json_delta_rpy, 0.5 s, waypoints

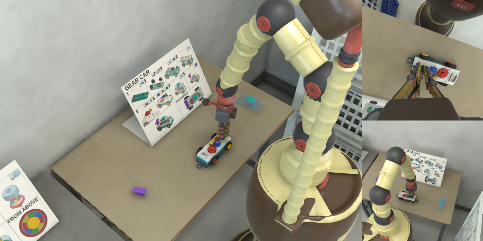R 406 -51 82, -1 0 -100, -34 94 1, 8. Base. Camera -193 903 1446, 43 -50 -75, -76 -64 -1

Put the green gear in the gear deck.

{"arm": {"position": {"x": 0.7, "y": 0.2, "z": -9.5}, "rotation": {"roll": 0.0, "pitch": -0.4, "yaw": -7.9}, "grip": 0.00}}
